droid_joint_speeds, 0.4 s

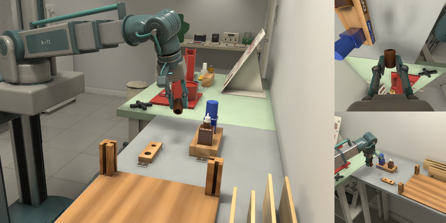R joints 18 100 72 76 19 -96 72, 653 -123 86, 16 29 -94, -98 -2 -17, 26. Torso joints 554. Camera 833 -936 345, -24 91 -33, 96 27 4

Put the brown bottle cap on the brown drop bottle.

[0.46, -0.24, 0.120, 0.119, 1.47, -0.33, 0.36, 1.00, 0.000]
